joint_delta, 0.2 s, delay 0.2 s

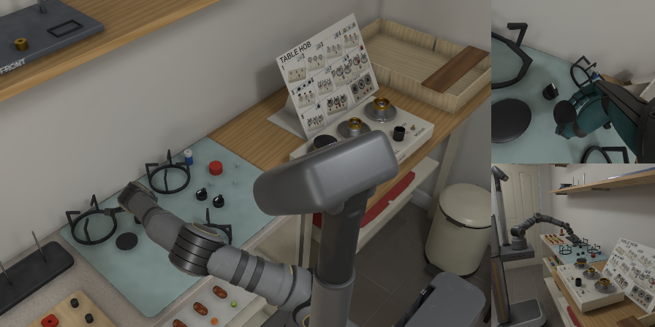R joints -39 62 -52 73 16 40 55, 635 0 64, 1 -1 -100, 64 -77 2, 41, tips 12 9 105, 18 63 105, 3 62 105. Torso joints 584. Base. Camera -281 532 1159, 53 -53 -66, -72 -69 -3

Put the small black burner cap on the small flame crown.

R516337514598467456328485t501513499i500492499m500496499 B500500500
